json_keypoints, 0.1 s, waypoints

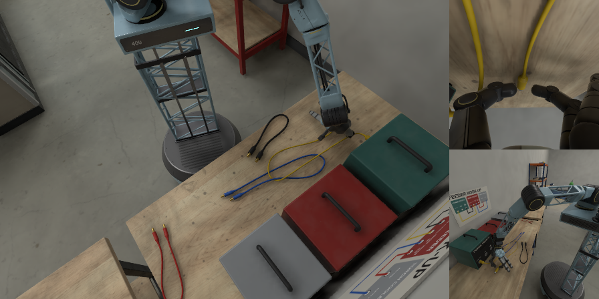R 472 681 893, -28 42 -87, -89 -45 7, 26, tips 0 -25 158, 30 124 157, 0 24 160, -30 124 157. Base. Camera 1019 142 1952, -47 1 -88, 22 97 -11
{"arm": {"points": [505.9, 631.0, 997.1, 492.7, 691.2, 891.6, 452.2, 670.5, 894.7], "thumb": [0.0, -25.3, 158.3], "index": [30.3, 124.3, 157.3], "middle": [0.0, 23.5, 160.4], "ring": [-30.3, 124.3, 157.4]}, "base": [0.0, 0.0, 0.000]}

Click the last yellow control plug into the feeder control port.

{"arm": {"points": [506.1, 632.5, 980.9, 493.7, 693.1, 875.5, 452.2, 672.4, 878.7], "thumb": [0.0, -26.0, 157.5], "index": [30.3, 124.0, 157.5], "middle": [0.0, 23.5, 160.8], "ring": [-30.3, 124.5, 157.6]}, "base": [-0.1, 0.0, 0.001]}
